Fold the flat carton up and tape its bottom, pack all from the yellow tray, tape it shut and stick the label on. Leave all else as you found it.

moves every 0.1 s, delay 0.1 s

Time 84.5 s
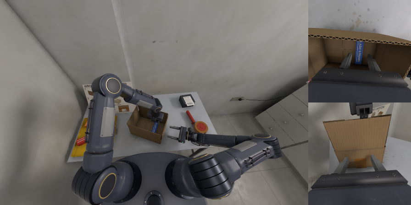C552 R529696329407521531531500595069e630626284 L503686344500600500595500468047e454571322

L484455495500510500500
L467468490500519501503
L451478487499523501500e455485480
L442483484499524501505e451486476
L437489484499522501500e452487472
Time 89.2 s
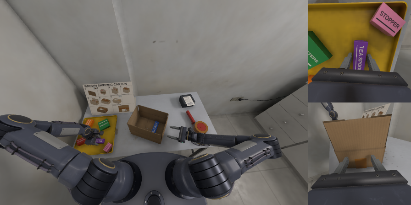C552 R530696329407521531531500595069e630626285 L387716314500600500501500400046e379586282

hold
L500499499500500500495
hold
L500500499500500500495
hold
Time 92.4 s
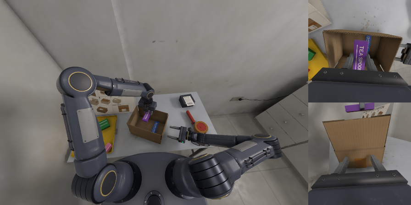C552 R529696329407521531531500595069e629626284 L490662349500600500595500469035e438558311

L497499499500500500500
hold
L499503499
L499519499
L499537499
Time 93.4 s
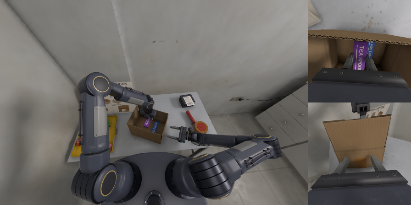C552 R529696329407521531531500595069e630626284 L490689349500600500595500469035e444570321

L499546499
L499539499
L499532499
L500524499
L499520499500500500513
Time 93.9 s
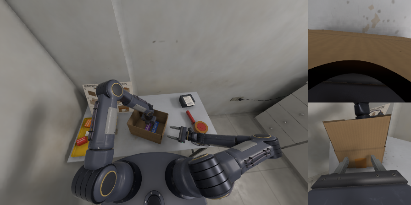C552 R529696329407521531531500595069e630626284 L490710349500600500595500469035e451585329

L499511499
hold
hold
hold
hold
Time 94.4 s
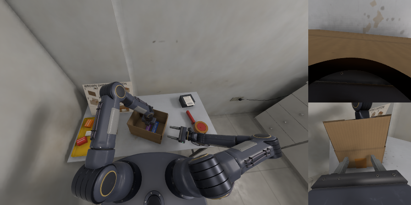C552 R529696329407521531531500595069e630626284 L490714349500600500595500468048e453589330

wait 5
L498500499
hold
L499499499
hold
L500497499
L499486499
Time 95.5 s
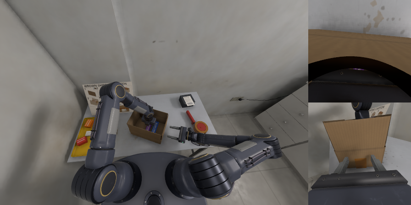C552 R529696329407521531531500595069e630626284 L490714349500600500595500468048e453589330

L499472499e488482494
L499457499
L499449499
L500447499
L500445499
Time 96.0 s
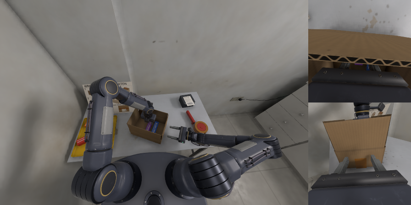C552 R529696329407521531531500595069e630626284 L490698349500600500595500469048e448577325

L499445499
L497447499500499500503
L485454501500493500500e478477479
L470465501500487500514
L454477503500484499500
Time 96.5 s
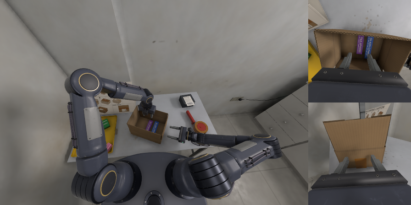C552 R529696329407521531531500595069e629626285 L487670349500600501596500472048e439561314

L444486505500483499524
L438492506499483499500
L437495507499483499510
L437499506499484499500
L438505505499484499509
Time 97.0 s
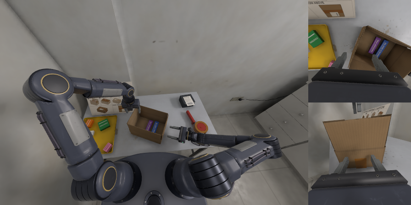C552 R530696329407521531531500595069e630626285 L459663352502600500600498502083e423555302

L439512504499485499500e474509493
L440519503499486499509
L441525501499486500500
L444528498499487500508
L446531496500488501500
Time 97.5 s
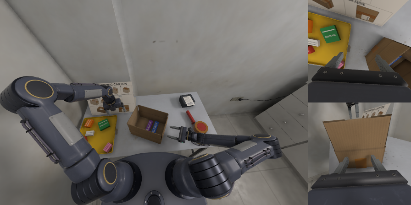C552 R530696329407521531531500595069e630626285 L428670353504600499596497529101e410559298

L447533496500489501500
L448536495500489502500
L449538494501489502500
L453539493501491502500e479530504
L457538493501493502500e480531503
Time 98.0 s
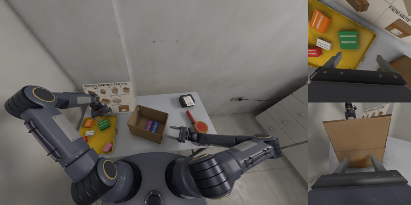C552 R530696329407521531531500595069e630626284 L400689351502600499587499549109e400571300

L473525496501496502500e488521503
L491508498
hold
L501499499
hold
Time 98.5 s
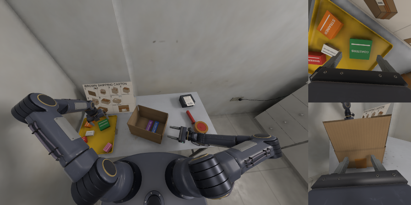C552 R530696329407521531531500595069e630626284 L388700349500600500584500555109e394579301

hold
hold
L501499500
hold
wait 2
L500518500
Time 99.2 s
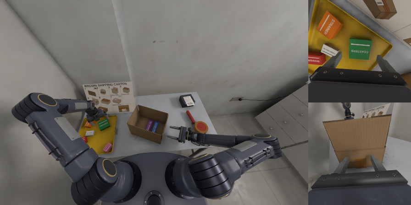C552 R530696329407521531531500595069e630626284 L388700349500600500584500554109e394579301

L500536500
L499540500
L499531499
L500517499
hold
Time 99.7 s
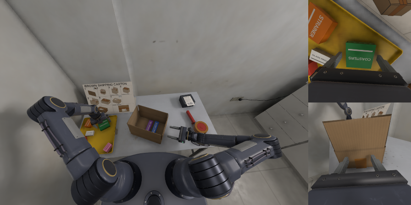C552 R530696329407521531531500595069e630626284 L388714350500600500584500554109e393590306

hold
L500499499501500500495
hold
L500499499500500500500
hold
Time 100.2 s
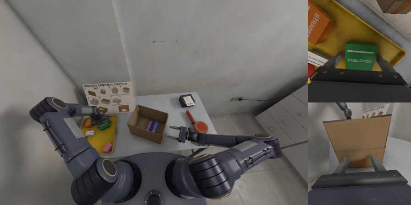C552 R530696329407521531531500595069e630626284 L388716350500600500584500554109e393592307

L500499500500500500495
hold
L500500499500500500495
hold
L500499499500500500495
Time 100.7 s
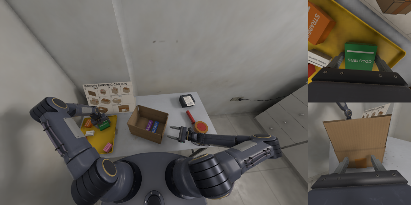C552 R530696329407521531531500595069e630626284 L388716350500600500584500554095e393592307

hold
L500499499500500500495
hold
L500500499500500500495
hold
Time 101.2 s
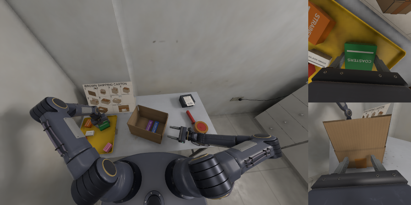C552 R530696329407521531531500595069e630626284 L388716350500600500584500554085e393592307

hold
hold
L500478499
L502457499500499500500
L513447497501495500500
L527450493502490500500
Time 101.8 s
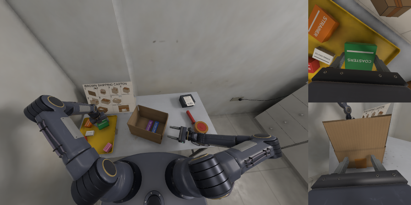C552 R530696329407521531531500595069e630626284 L388707349500600500584500555085e394584304

L537452491502488500500e522455487
L542455490501488500500e524459487
L544459489500488500500
L544461490499488499500
L546463491499488499500
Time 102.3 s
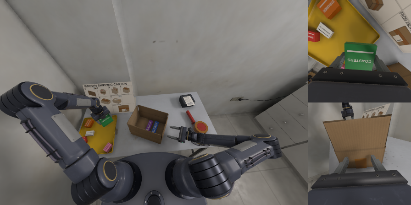C552 R530696329407521531531500595069e630626285 L407683346499600502571499571085e406562298

L549465493499489499500
L551468494498489499500
L553471494498488499500
L554476496498488500500
L556480498498487500500
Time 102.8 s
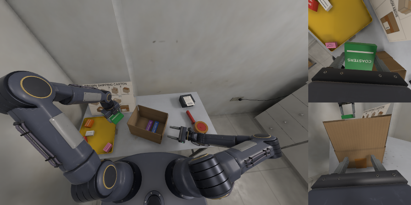C552 R530696329407521531531500595069e630626285 L433666342500600500554500584085e420548292

L557486501499487500500e524497508
L559492504500487500500
L557501506501490500500
L553507507502494500500
L533506505
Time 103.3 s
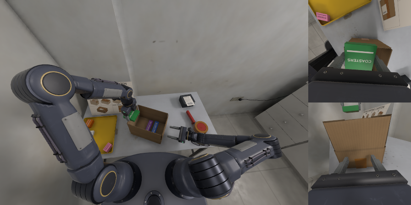C552 R530696329407521531531500595069e630626285 L464660344500600498534502594085e435547297

L512502502501499499500
hold
hold
hold
hold
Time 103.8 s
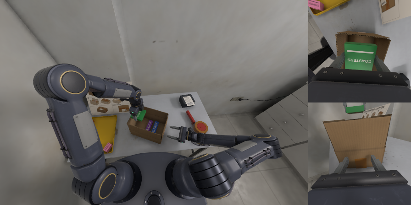C552 R529696329407521531531500595069e630626284 L472662346500600500531500595085e440548300

hold
L498498499
hold
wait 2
L499519498
L498540498
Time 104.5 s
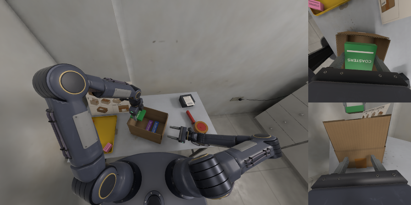C552 R529696329407521531531500595069e630626285 L472663346500600500531500595085e440548300

L498549499
L499547499
L499546498
L499546499e513531526
L499547499e513534526
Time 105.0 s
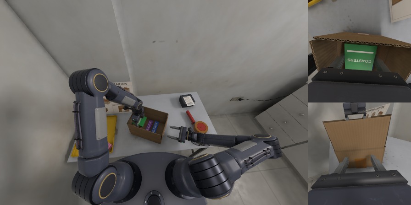C552 R529696329407521531531500595069e630626284 L472686346500600500531500595085e447560314

L499547499e514536524
L500539499e513531518
L499532499e511527514
L499523499e508521510
L499520499500500500512e506518508
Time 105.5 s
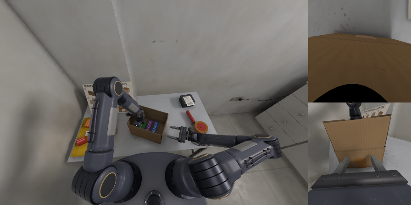C552 R529696329407521531531500595069e630626284 L472710346500600500531500595085e454577325

L500511499e503511505
L500503499e500504502
hold
hold
L499499499
hold
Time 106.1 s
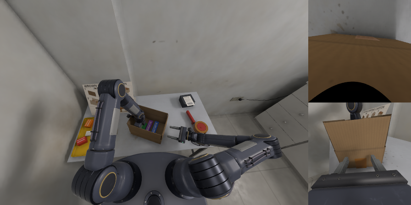C552 R529696329407521531531500595069e630626284 L472715346500600500531500595097e455581327

hold
L499485499
L499470499
L500456499
L499448499
L499444499
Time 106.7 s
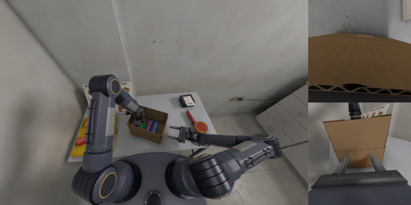C552 R529696329407521531531500595069e630626284 L472704345500600500531500595097e453572323

L500444499e479464472
L500444499e479468471
L496445499500499500497
L482456497500496499500
L465469496499492498500
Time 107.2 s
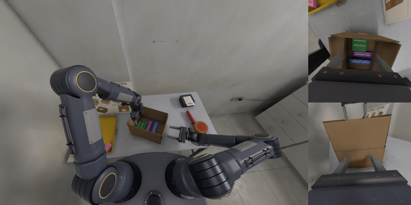C552 R529696329407521531531500595069e630626285 L471672346500600501530499595097e443553307

L449481494499490498495
L441490492499490499500
L437498490499490499495
L437502490499491499500
L435507489500492500495
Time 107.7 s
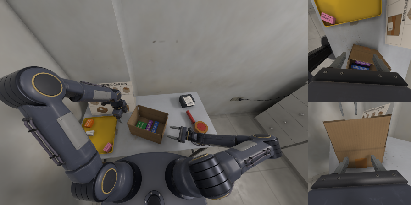C552 R530696329407521531531500595069e630626285 L443665342503600499513500599084e427547294

L437511488500493501500e474506491
L439516487500493502495
L440519488500493502500
L440522489500494501495
L443524490500495501500
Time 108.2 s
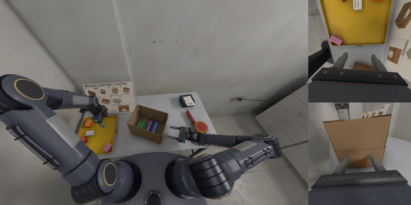C552 R530696329407521531531500595069e630626285 L410673335502600499500501600069e414550289

L443527490500495502495
L445529491501495502500
L446531492501495501495
L447533493501496501500e468533502
L447535493500497501495
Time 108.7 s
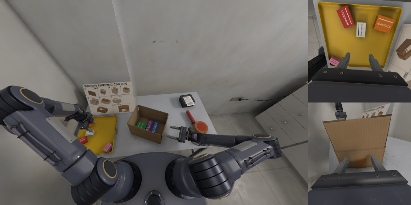C552 R530696329407521531531500595069e630626285 L381688331500600500491500600059e400562292

L451534494500498500500
L470521497
L489507498
L500499500501500501500
hold
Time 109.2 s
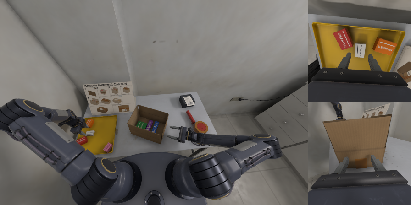C552 R530696329407521531531500595069e630626285 L364700328501600500488500599054e389576292

hold
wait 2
L501499499
L502499499
hold
hold
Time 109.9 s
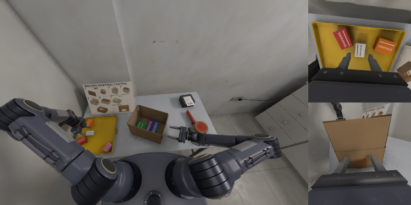C552 R530696329407521531531500595069e630626285 L365700329500600500488500599054e389576292

hold
L500518501500500500503
L500535501
L500539500
L500531500
